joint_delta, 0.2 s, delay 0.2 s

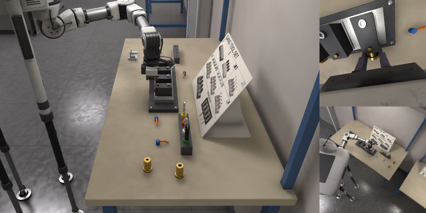R joints -3 95 93 104 86 86 -75, 568 -373 937, -1 1 -100, -43 -90 -1, 31. Torso joints 679. Base. Camera 122 -1378 1610, 35 74 -57, 90 -44 0

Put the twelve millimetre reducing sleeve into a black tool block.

R500500499500500500500513 B500500500
